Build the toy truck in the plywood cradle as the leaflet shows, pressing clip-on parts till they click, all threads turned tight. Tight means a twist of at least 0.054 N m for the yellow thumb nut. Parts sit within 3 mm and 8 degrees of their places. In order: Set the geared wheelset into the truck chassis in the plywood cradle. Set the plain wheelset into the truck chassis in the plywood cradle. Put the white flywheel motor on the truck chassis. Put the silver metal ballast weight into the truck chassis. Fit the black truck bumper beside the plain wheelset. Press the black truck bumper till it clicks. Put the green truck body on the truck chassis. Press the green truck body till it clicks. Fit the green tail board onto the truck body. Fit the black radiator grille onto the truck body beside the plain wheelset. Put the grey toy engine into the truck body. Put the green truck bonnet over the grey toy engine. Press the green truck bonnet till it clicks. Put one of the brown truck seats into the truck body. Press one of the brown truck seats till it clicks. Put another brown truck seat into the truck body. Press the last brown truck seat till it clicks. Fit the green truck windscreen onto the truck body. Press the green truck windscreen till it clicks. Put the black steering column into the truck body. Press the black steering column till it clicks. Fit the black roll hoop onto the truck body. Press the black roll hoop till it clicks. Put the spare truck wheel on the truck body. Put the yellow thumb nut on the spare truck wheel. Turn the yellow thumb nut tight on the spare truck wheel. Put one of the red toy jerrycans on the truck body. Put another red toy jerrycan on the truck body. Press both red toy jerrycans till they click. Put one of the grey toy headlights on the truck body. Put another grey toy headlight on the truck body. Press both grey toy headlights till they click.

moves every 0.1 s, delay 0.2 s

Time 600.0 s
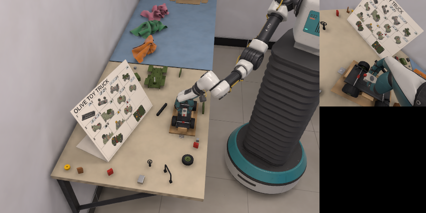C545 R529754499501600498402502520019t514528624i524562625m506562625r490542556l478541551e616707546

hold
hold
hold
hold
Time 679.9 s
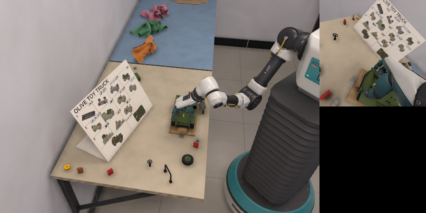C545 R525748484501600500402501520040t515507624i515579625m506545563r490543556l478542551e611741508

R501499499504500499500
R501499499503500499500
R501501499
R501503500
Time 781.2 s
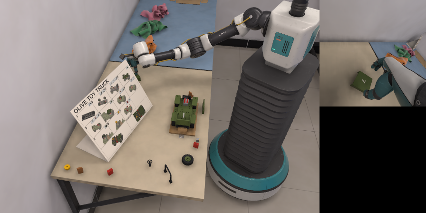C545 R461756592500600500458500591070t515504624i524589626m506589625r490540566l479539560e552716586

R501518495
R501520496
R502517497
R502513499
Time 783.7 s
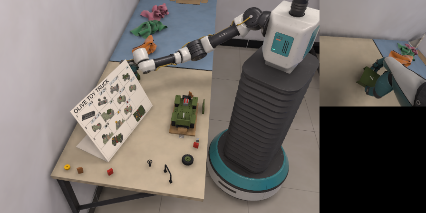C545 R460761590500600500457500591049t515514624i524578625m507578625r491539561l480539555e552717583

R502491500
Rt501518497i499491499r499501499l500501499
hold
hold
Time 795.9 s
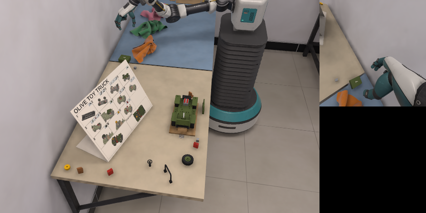C545 R452710639500600500405500468069t515505624i524589625m506589625r490540566l479539560e523714685

R496518500503487497500
R495523499503484497500
R495528500503482496500
R495529501503481497500
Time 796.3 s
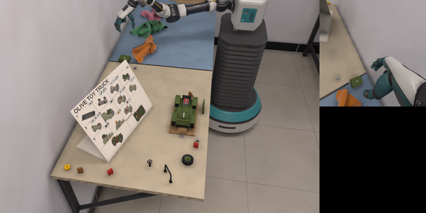C545 R450716638503600504410505456069t515505624i524589625m506589625r490540566l479539560e523714687

R495529501502480497500
R495528501501481498500
R496530501499481498500
R496530502498481499500
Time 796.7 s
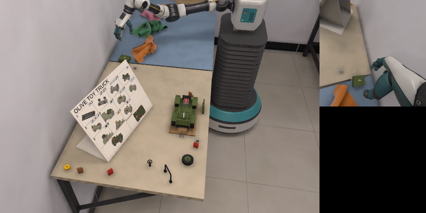C545 R448728638507599509426511434069t515505624i524589625m506589625r490540566l479539560e523714687

R496531504497481500500
R497532504496481501500
R497532505495482502500
R497532505494483503500
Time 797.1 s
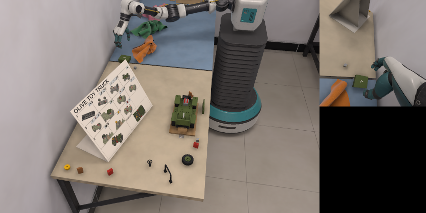C545 R445740638506599508444510418069t515505624i524589625m506589625r490540566l479539560e523715689

R499527505494486503500
R500520505495490502500
R501509504497495502500
R503502502499498501500
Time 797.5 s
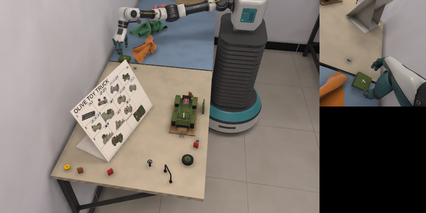C545 R443753640502600502464503407069t515505624i524589625m506589625r490540566l479539560e523716690

hold
hold
hold
hold
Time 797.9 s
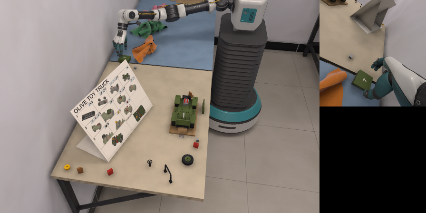C545 R442756640500600500469500405069t515505624i524589625m506589625r490540566l479539560e523716690

R505506501
R506513501
R506518502500499500500
R505518502
R505517501
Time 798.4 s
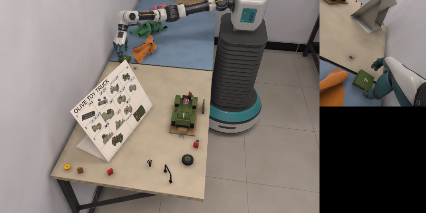C545 R443759640500600500469500405069t515505624i524589625m506589625r490540566l479539560e523717691

R505513501
R504506502
hold
hold
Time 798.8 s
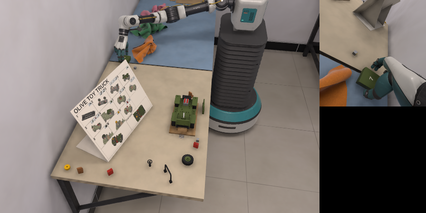C545 R443766640500600500470500405069t515505624i524589625m506589625r490540566l479539560e524719692

Rt500506500i500494500m500495500
hold
Ri500494500m500495500
Rt500505500i500495500m500495500
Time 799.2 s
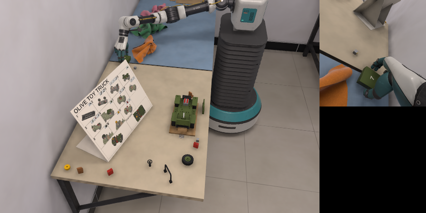C545 R443767640500600500470500405061t515509624i524584625m506585625r490540566l479539560e524719692

Ri500495500m500495500
Rt499504500i500495500m500495500
Rt499499500i500500501m500495500
Ri499500500m500499500
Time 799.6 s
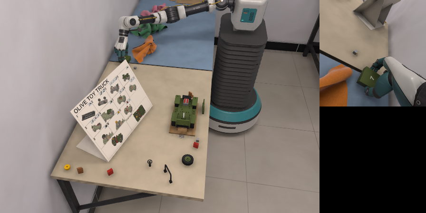C545 R443767640500600500470500405053t515512624i524580625m506580626r490540566l479539560e524719692

Rt501508500i499496500m500497499r500500499l500500499
Rt501518498i499492499m500494498r500500497l500500497
R503497502t502522497i500490499m500491498l501500497
R503489502r500500497
R504479501t501521496i499488498m500489497r500500497l501501497
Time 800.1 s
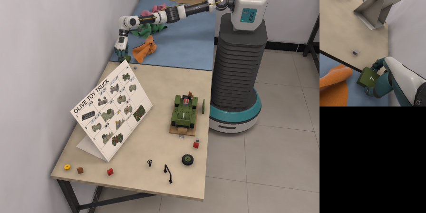C545 R443767640500600500470500405050t515513625i523578626m506578625r490540565l479539558e524719692

R505472500500501501500r500500497
R506471497500502500500r500500497l500500498
R509476487500506500500m499489498r500500497l500500498
R514484475500509500500
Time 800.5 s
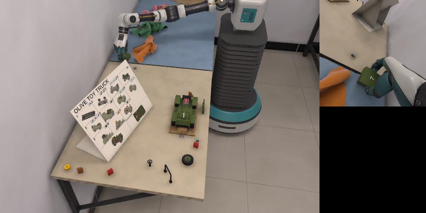C545 R443761640500600500469500405049t515514624i524578625m507578625r490540561l479540555e523717693

R517490468500512500500
R517491464500514500500t502521496r500501498l500501499
R517491463500514500500
R517491464500514500500
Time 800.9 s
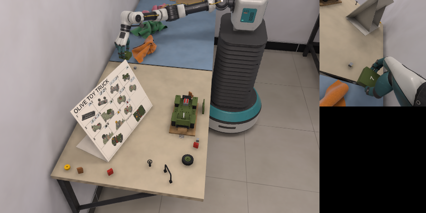C545 R447754631500600500459500409049t515514624i523578625m506578625r491540559l479540553e523718694

R514492470499512500500r499501499l500501499
R511493477499509501500
R507495489500505501500
R504497497r500502499
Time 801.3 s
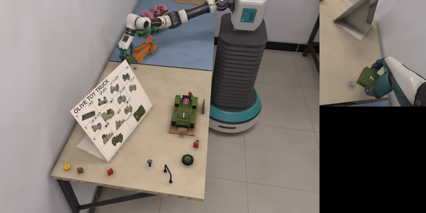C545 R452751615501600500441500419049t516514624i523578625m506578625r490541557l478541551e527726681

hold
hold
R502498501
R503498500
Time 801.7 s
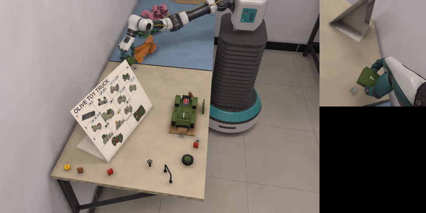C545 R453751613500600500438500421049t516514624i523578625m506578625r490543556l478542551e527727680

R509498498500504500500
R517498495500508500500
R527498491500513500500
R533498488500517500500
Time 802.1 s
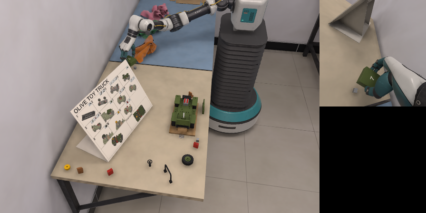C545 R455751612500600500436500423049t516514624i523578625m506578625r490543556l478542551e527728680

R536498486500519500500
R537498485500520500500
R537498485500520500500
R534498486500518500500
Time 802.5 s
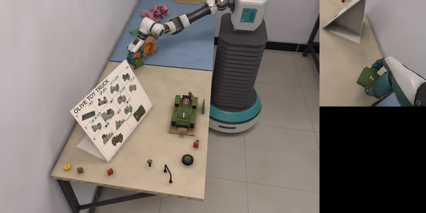C545 R469751605500600500418500443049t516514624i523578625m506578625r490543556l478542551e531736680

R528498488500515500500
R521498492500511500500
R512498496500506500500
hold
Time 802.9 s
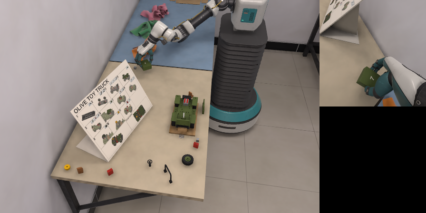C545 R479751600499600500408499461049t516514624i523578625m506578625r490543556l478542551e537743671

R502498501
hold
hold
R501495501
R501489501e502491497
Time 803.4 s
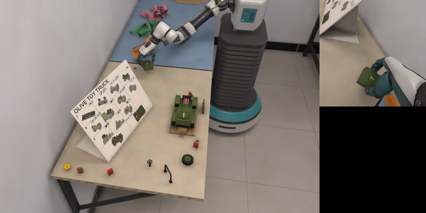C545 R481751599499600500407499464049t516514624i523578625m506578625r490543556l478542551e539744668

R501480501e504482497
R501472501e505474497
R501469502e505472496
R501471501e505473496
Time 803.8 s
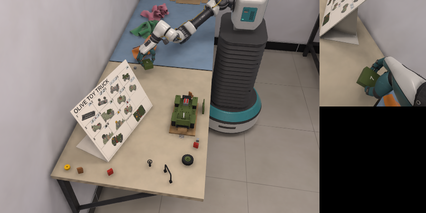C545 R481747599500600500407500464049t516514624i523578625m506578625r490543556l478542551e540741667

R501475500t500521497e505475497
R501478500e505476499
R501478501e505476499
R502478501e505476500
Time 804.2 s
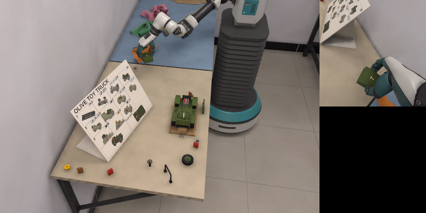C545 R481735599500600500407499464049t515514624i523577625m506578625r490543556l478542551e543728666

R502478501e505475500
R501477501e505474499
R501478501e504475499
R501481500e504477500
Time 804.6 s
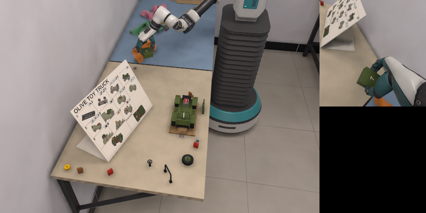C545 R481726599500600500407500464049t515514624i523577625m506578625r490543556l478542551e545718665

R501488500e504482501
Rt502522496
hold
R502499501
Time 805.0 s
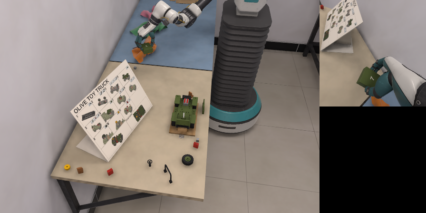C545 R481720599500600500407500464049t515514624i523577625m506578625r490543556l478542551e546711665

hold
hold
hold
B503502500
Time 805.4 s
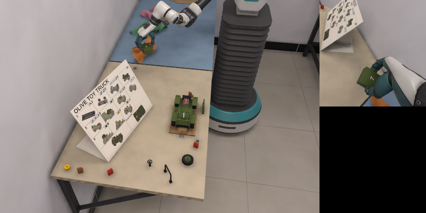C545 R481721599500600500407500464049t515514624i523577625m506578625r490543556l478542551e546711666

B509505500
B517510499
B524515499
B531520500
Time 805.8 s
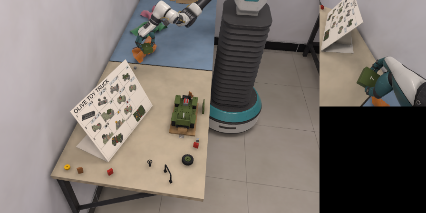C545 R482721598500600499407499464049t515514624i523577625m506578625r490543556l478542551e548711662

B536523500
B542526499
B544527499
B547529499
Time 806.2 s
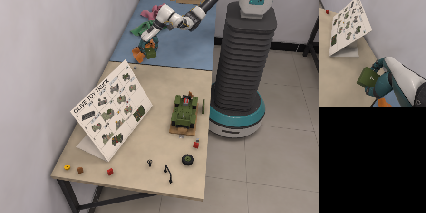C545 R487721585500600500407499464049t515514624i523577625m506578625r490543556l478542551e552711650

B548529499
B548530499
B546529499
B544527499
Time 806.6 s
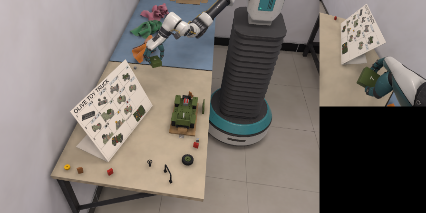C545 R494721564500600500406500465049t515514624i523577625m506578625r490543556l478542551e560711629

B541524499
B535521499
B528518499
B521514500
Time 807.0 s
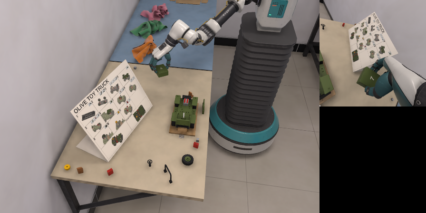C545 R502721543499600500406499465049t515514624i523577625m506578625r490543556l478542551e567711610

B514508500
B506503500
hold
hold
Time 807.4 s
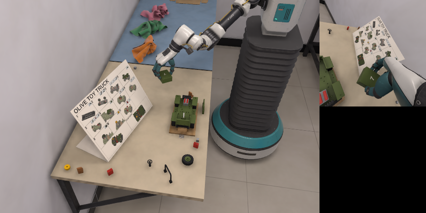C545 R506721533499600500406499465049t515514624i523577625m506578625r490543556l478542551e570711600

hold
Rt503522496
hold
hold
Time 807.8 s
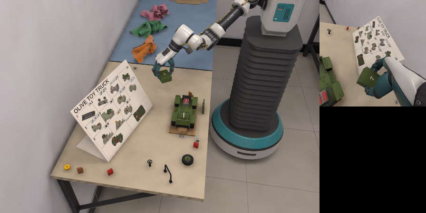C545 R505721534500600500406499465049t515514624i523577625m506578625r490543556l478542551e571711599

hold
hold
R509504498500504500500
R518511494500509500500
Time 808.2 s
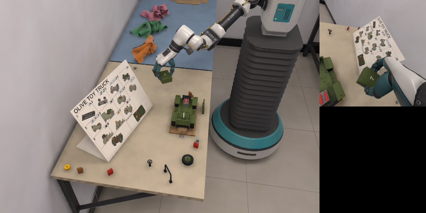C545 R505721533500600500406500465049t516514624i523577625m506577625r490543556l478542551e571711599

R528519490500514500500
R534524488500518501500
R537527487500520500500
R537527487500521500500
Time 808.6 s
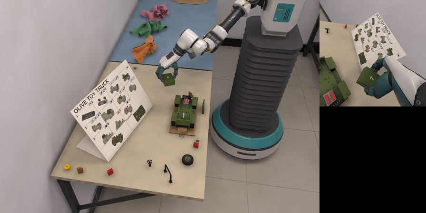C545 R513727530500600500402500479049t516514624i523577625m506577625r490543556l478542551e579717594

R537527487500520500500t500522496
R535526488501519500500
R527523491501515500500
R518519494500510500500
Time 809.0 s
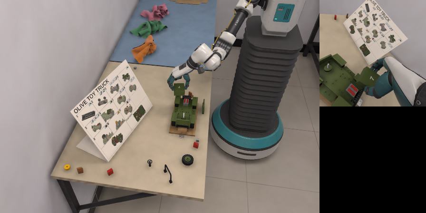C545 R525737525499600500400499504049t516514624i523577625m506577625r490543556l478542551e590721588

R509511498
R504503500500501500500
hold
hold
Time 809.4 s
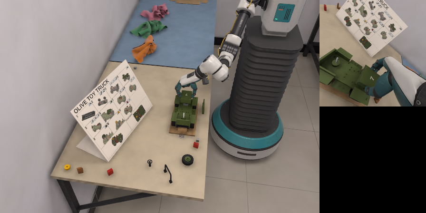C545 R533746521499600500402499519049t515514624i523577625m506577625r490543556l478542551e597722583

R501498500499500500500
R501499500
R500502501
R500506501
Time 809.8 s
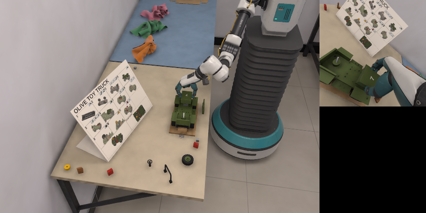C545 R533746521499600500402499519049t515514624i523577625m506578625r490543556l478542551e597722583

R501508501
R502508501
R502508501
R501508501
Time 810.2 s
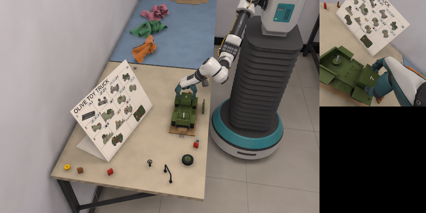C545 R533750521499600500402500519049t515514624i523577625m506578625r490543556l478542551e597723584

hold
R501501501
hold
hold
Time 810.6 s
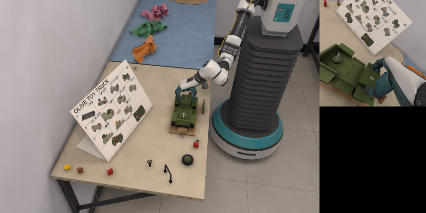C545 R533752521499600500402500519049t515514624i523577625m506578625r490543556l478542551e598724585

Rt501511499i500495500m500495499
Rt500499500i500499500m500499500
Rt500498500i500502500m500502500
Rt500496500i500504500m500504500
Rt500494500i500509500m500509500r500499502l500499501
Rt500494500i500509500m500510500r500497503l501497503
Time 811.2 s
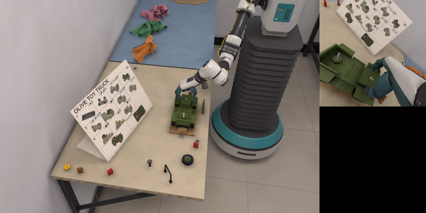C545 R533752521499600500402500519052t515511624i523578625m506578625r490543556l478542551e598724585

Rt500496500i500505500m500510500r500498506l500498505
Rt499500500i500501500r500499504l500499503
Rt500501500i500499500l500500502
R501498501t500503500r500500505l501500504
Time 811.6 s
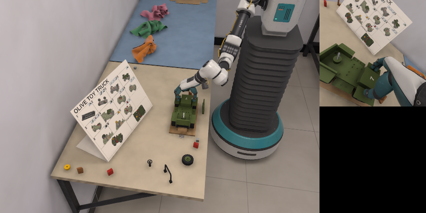C545 R533752521499600500402499519067t515505624i523587626m506588625r490540561l478539555e598724585

Rt500510500i500496500m500495500r500500503l501500503
Rt501517499i500493500m500491499r500501499l501501499
Rt501518499i500491500m500489499r500500497
R501497501t500494500i500503500m500502501r500500502l500500502
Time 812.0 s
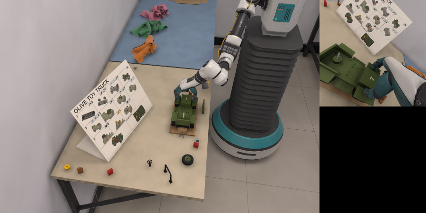C545 R533752521499600500402499519064t515509624i523586625m506589625r490540565l479539558e598724585

R501490501t500490500i500506500r500500502l500500502
R504483500t500489500i500506500m500506501r500500502l500500502
R516484498t500496500i500502500m500502500r500500501l500500501
R527491496t500501500
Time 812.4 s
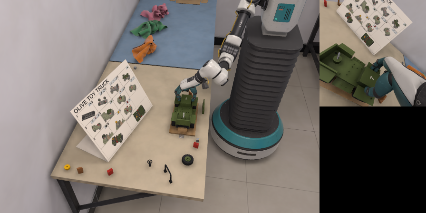C545 R533751521500600500402500519060t515510625i523585626m506585626r490541565l479539559e598724585

R527499497m500499500
R519504498
R510508500
R505509500
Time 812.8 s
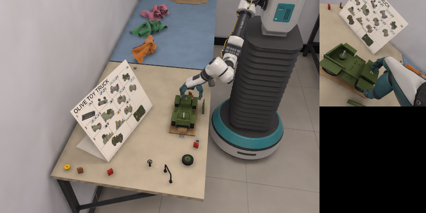C545 R541748520499600499402499519065t515507624i524587626m506587626r490541566l479539559e602725583

R503511500501500499500m500499500
R503514500
R503514500
Ri500499500
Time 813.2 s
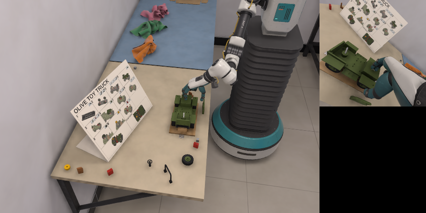C545 R543749519497600500402498519065t515507624i523587626m506587625r490541566l479539559e604726583

hold
Rm501498502
R503512501i501499500
R503509501
R502503501
R501496500
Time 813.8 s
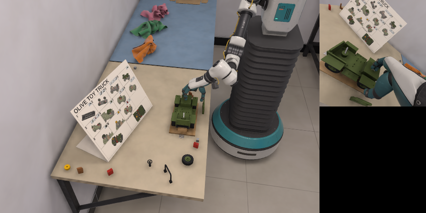C545 R543750519496600500402496520065t515507624i524586625m506587624r490541566l479539559e604726583

R501488500
R501482501
R501478501499500499500i499500500
R502483502m499501499
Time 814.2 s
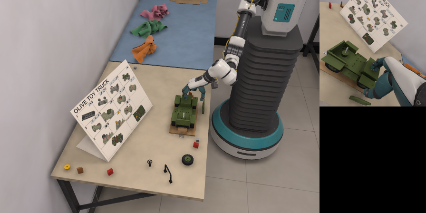C545 R543749519499600501402499519064t515507624i524586625m507586626r490541566l479539559e604725583

R501490501
hold
hold
hold
